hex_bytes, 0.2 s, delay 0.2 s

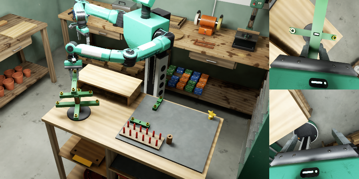R -382 1003 1869, 0 100 0, -68 0 73, 110. L -375 1034 1406, 3 95 -31, -99 0 -12, 29. Base. Camera 1319, 1 62 78, 100 -2 0

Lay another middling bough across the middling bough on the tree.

80080080080080080000078780096B800800800FFF800800800
